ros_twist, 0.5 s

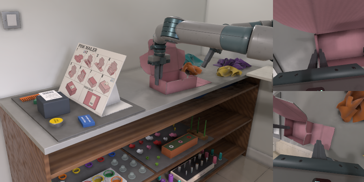R 606 -302 949, 22 47 -86, -20 -84 -51, 0. L 728 42 890, 0 0 -100, -29 -96 0, 8. Base. Camera -78 1256 1381, 58 -73 -35, -78 -63 2

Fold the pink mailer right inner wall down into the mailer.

right_twist: {linear: {x: -0.025, y: -0.072, z: -0.130}, angular: {x: 0.14, y: -0.14, z: 0.01}}
right_gripper: {position: 0.000}
left_twist: {linear: {x: 0.004, y: 0.016, z: 0.005}, angular: {x: -0.29, y: 0.08, z: 0.00}}
left_gripper: {position: 0.000}
cmd_vel: {linear: {x: 0.000, y: 0.000}, angular: {z: 0.000}}
